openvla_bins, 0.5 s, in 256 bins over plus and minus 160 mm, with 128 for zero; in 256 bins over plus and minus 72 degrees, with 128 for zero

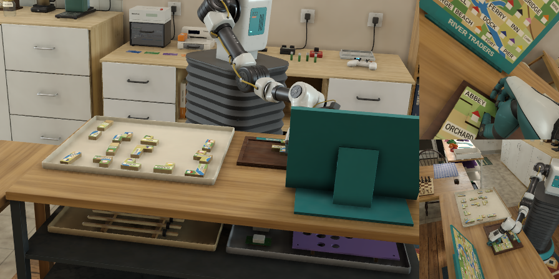R 286 80 1802, -1 94 34, -19 34 -92, 19, tips 17 23 107, 17 71 108, 6 43 74, -10 41 66, -21 39 59. Base. Camera 708, 3 -94 -35

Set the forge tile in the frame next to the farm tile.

90 99 118 129 104 119 63 128 126 128 127 130 128 128 128 128 128 128 128 128 128 128 128 128 128
